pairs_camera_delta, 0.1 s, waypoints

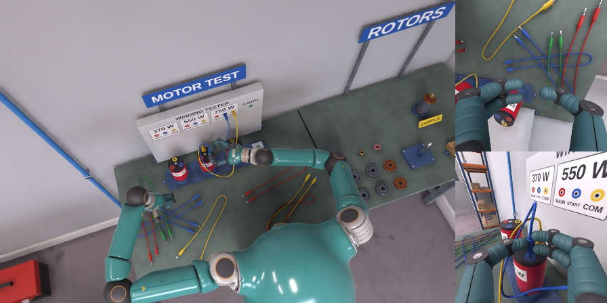R -79 -1 1515, -96 -10 25, 18 -91 36, 4, tips 0 -12 130, 12 9 130, -12 10 131. L -252 213 1415, 20 27 94, -92 39 8, 22, tips 0 20 129, 12 -19 130, -12 -19 130. Base. Camera 1548, -5 -43 -90

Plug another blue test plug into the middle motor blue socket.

R: position x=+0 y=+3 z=+5 grip=-4 thumb thumb_x=+0 thumb_y=+11 thumb_z=-7 index index_x=+0 index_y=-8 index_z=-4 middle middle_x=+0 middle_y=-11 middle_z=-6 | L: position x=+0 y=+0 z=+0 grip=+1 thumb thumb_x=+0 thumb_y=+1 thumb_z=+0 index index_x=+0 index_y=-1 index_z=+0 middle middle_x=+0 middle_y=+0 middle_z=+0 | base forward=+0 left=+0 turn_left=+0.0
